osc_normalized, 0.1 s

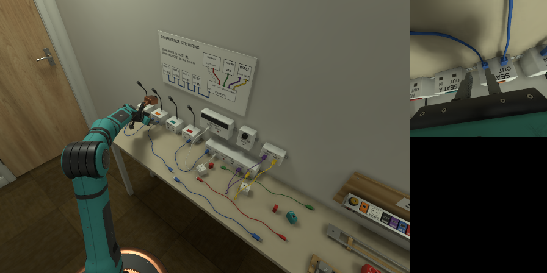R 674 644 59, 72 9 -68, -11 99 1, 30. Base. Camera 180 -367 880, 53 54 -65, 74 -67 5

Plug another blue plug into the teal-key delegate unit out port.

[-0.032, -0.100, 0.003, -0.001, 0.001, -0.115, 0.46, 0.000, 0.000, 0.000]
